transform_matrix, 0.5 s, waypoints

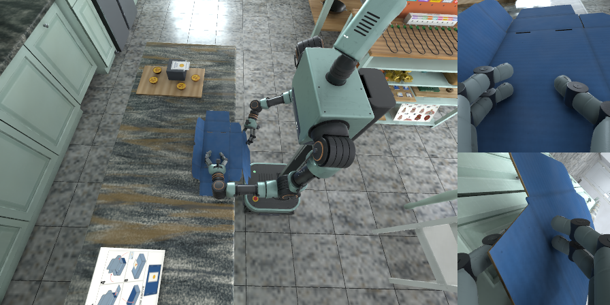R 280 -117 776, 26 86 -45, -62 50 60, 37, tips 0 -27 145, 12 26 147, -12 27 147. L 461 43 898, 14 -94 -32, -98 -9 -16, 43, tips 0 30 145, 12 -29 146, -12 -30 147. Base. Camera 411 538 1910, -2 -45 -89, -100 -2 3
right matrix: -0.740 -0.619 0.261 0.280 -0.119 0.503 0.856 -0.117 -0.662 0.603 -0.446 0.776; gripper: 0.037; thumb: 0.000 -0.027 0.145; index: 0.012 0.026 0.147; middle: -0.012 0.027 0.147
left matrix: -0.125 -0.983 0.135 0.461 -0.335 -0.087 -0.938 0.043 0.934 -0.162 -0.319 0.898; gripper: 0.043; thumb: 0.000 0.030 0.145; index: 0.012 -0.029 0.146; middle: -0.012 -0.030 0.147
base: 0.000 0.000 0.000

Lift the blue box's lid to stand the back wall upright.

right matrix: -0.582 -0.775 0.248 0.326 -0.340 0.509 0.791 -0.119 -0.739 0.376 -0.559 0.773; gripper: 0.033; thumb: 0.000 -0.027 0.146; middle: -0.012 0.020 0.146
left matrix: -0.105 -0.987 0.125 0.459 -0.359 -0.079 -0.930 0.044 0.927 -0.142 -0.346 0.883; gripper: 0.045; thumb: 0.000 0.034 0.146; middle: -0.012 -0.027 0.147
